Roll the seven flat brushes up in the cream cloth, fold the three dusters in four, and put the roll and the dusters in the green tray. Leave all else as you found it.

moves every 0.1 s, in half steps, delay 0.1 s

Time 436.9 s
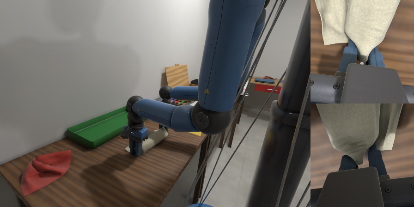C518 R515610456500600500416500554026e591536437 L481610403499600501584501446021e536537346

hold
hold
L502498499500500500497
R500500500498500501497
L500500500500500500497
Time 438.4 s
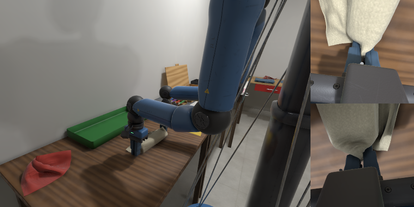C518 R515610456500600500416500554010e591536437 L481610403499600501584501446009e536537346

hold
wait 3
R499500498 L500498500
R499498498 L502496499499500498500
R500494500 L502494499
R500490500502500499500 L500490500
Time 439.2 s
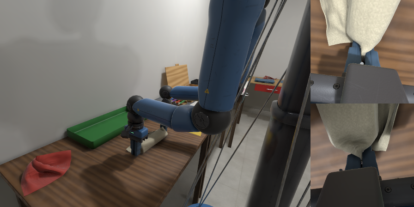C518 R515609456500600500416500554007e591536437 L481609403500600500584500446009e536537346

R497490500 L500490500
R497488500 L500488500
R500486500 L500488500
R500486500 L500486500
R500484500 L500482500
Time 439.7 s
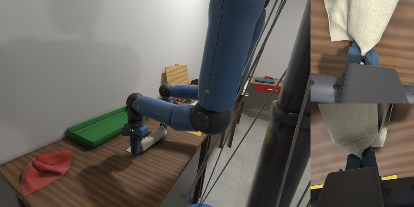C518 R515606456500600500416500554007e591536437 L481606403500600500584500446009e536537346

R500482500 L500480500
R500480500 L500480500
R498478501 L500480500
R500480500 L498480501
R498482501 L498480501
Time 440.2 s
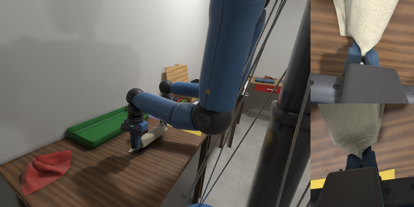C518 R514601456500600500416500554007e592536437 L481601403500600500584500446009e536537346

R500484500 L500484500
R499484498 L500486500
R500488500 L500490500
R500494500 L500492500
hold
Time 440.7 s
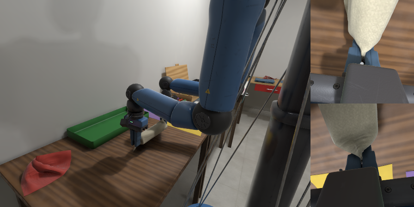C518 R514597456500600500416500554007e592536437 L480597403500600500584500446009e536537346

R500498500
hold
hold
R500500500496500495500 L498500501496500495500
R498502501493500490500 L498502501494500489500
R497504502492500489500 L498504501492500486500
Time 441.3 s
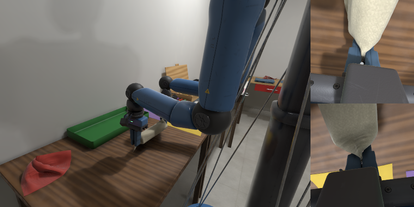C518 R514597456502600499416502554007e591536437 L480597403501600499584498446009e535537347

R495506504492500486500 L495506504492500486500
R494506502492500486500 L494506505492500486500
R492506503492500486500 L494506505490500487500
R492504506492500489500 L492504506492500489500
R489504508494500492500 L489504506496500491500
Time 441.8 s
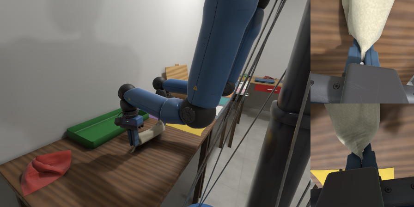C518 R512599457515598491417518553007e579535441 L479599404515598490583482447009e526536355

R486506508495500494500 L486506508497500492500
R484508509495500494500 L484508509495500494500
R483508510497500492500 L484506512495500494500
R483506510497500492500 L484506512495500494500
R483506510496500495500 L483506510496500495500
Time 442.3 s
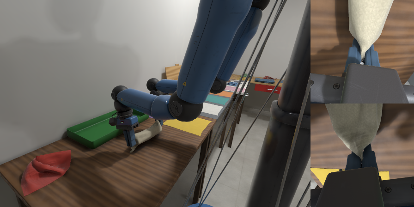C518 R509601459521597487419525552007e572533443 L475601406522597486581474448009e521534360

R483506510496500495500 L483506510496500495500
R482506513499500498500 L483506510499500498500
R482506513501500502500 L481506512
R483506510 L481506512501500502500
R483504510501500502500 L481506512
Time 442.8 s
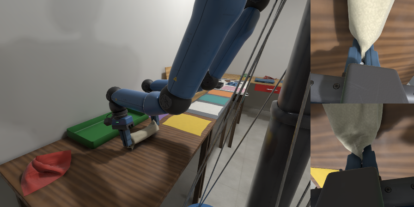C518 R504603463524596485419529552007e563530447 L470603410524596484581471448009e513531367

R481504512502500503500 L483506510501500502500
R483506510 L483504510502500503500
R483506510 L483504510
R484506509501500502500 L484506509502500503500
R483506510504500505500 L484506512504500505500
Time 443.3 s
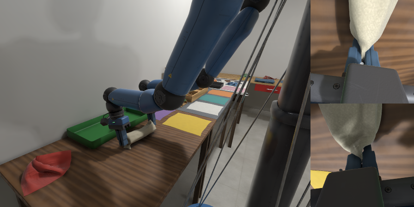C518 R499604465523596486419527552007e559528448 L465604413523596485581473448009e510529369

R483506510504500509500 L484506512505500506500
R486508511504500509500 L484508509506500508500
R487508510507500510500 L486508508506500511500
R488506507507500510500 L489506508506500511500
R489506506506500511500 L490506507507500510500
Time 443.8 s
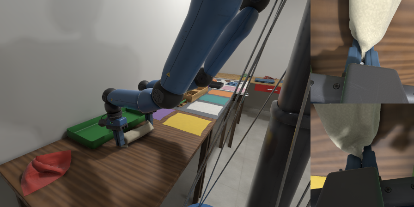C518 R494607469515598491417518553007e559528449 L461607416515598490583482447009e510529370

R491506504504500509500 L491506504506500508500
R492506506506500508500 L492506503504500509500
R494506505506500508500 L494506505504500509500
R495506504504500509500 L495506504506500508500
R497504502504500509500 L495504504506500508500
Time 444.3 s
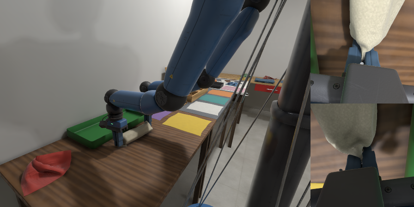C518 R492608470508600495416509554007e561529448 L459608417508600495584490446009e512530368

R497502502505500506500 L497504502505500506500
hold
hold
hold
hold
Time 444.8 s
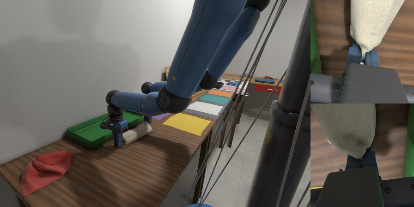C518 R492609470503600498416504554007e563530447 L458609417504600498584496446009e513531366

hold
hold
hold
hold
R502500499501500502517 L500500500500500503511
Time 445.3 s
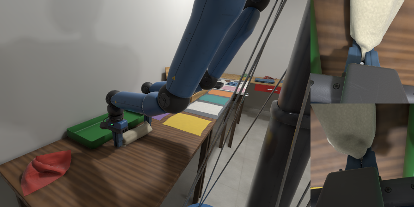C518 R492609470503600498416504554007e563530447 L458609417504600498584496446009e513531366

R502500499501500502540 L500500497500500503531
R503498498502500503500 L502500496502500503500
R504496499502500503540 L502498496502500503540
R506498498501500502540 L502498496501500502540
R506498501501500502540 L500498497501500502538
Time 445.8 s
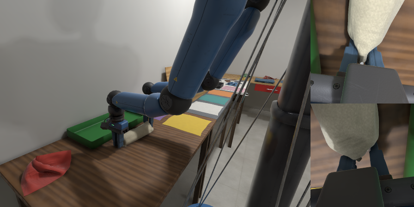C518 R492609470501600500416501554041e566531446 L458609417501600499584499446033e515532365

R505498504 L498498494
R507496510501500502531 L496496491501500502513
R511496514 L492496486
R513496518500500500519 L490496483500500500504
R516496521 L489494478
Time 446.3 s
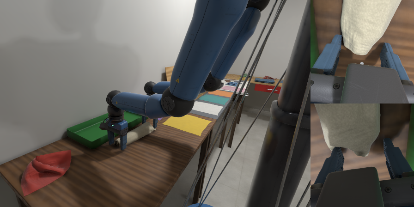C518 R495608472500600501416500554081e568532446 L457608414500600500584500446072e516533363

R516494521500500500504 L489494478500500500503
R513494518 L488494481
R509492516 L491492484
R508490511 L493490488
R509488508 L494490492
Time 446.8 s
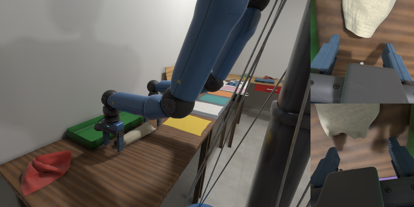C518 R498606477500600500416500554085e571533446 L454606409500600500584500446075e516533361

R508488507 L495486494
R505486506 L495486494
R505488504 L498488494
R504492502 L498490497
hold
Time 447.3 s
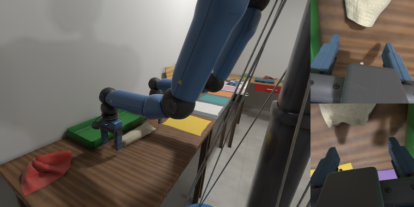C518 R500603479500600500416500554085e572533446 L453603408500600500584500446075e516533360

R500498500
hold
hold
R506494501500500500488 L501494494500500500495
R513490500500500500477 L502488489500500500490
R523484500 L502480483
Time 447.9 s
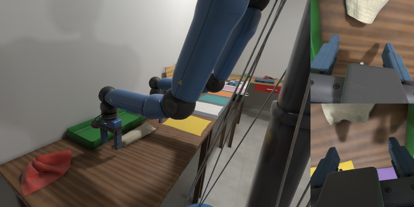C518 R501602479500600500416500554085e572533446 L453602407500600500584500446075e517533360

R533482500498500501466 L504474482500500500485
R537484500 L507474480
R542488499500500500482 L511476482
R549494496 L517482482
R557500493500500500488 L524486482498500501496
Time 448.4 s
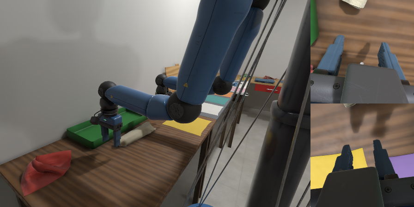C518 R510598479500600500416500554037e581535443 L455595402500600500584500446060e520534357

R568504487 L533486480
R576504481499500498487 L539486476
R579506479 L544486472
R574508479500500500488 L547486470500500500495
R561508485 L547488470
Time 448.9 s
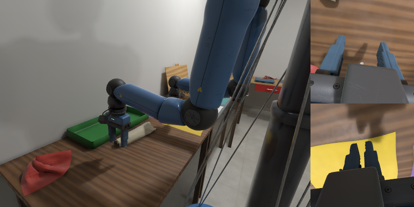C518 R530599474500600499416500554005e597537435 L465592395500600500584500446051e529536350

R545508487 L547490470
R530510490 L546492471
R518514494 L542492473499500498496
R511518494 L538492477
R512522493 L533494480500500500497
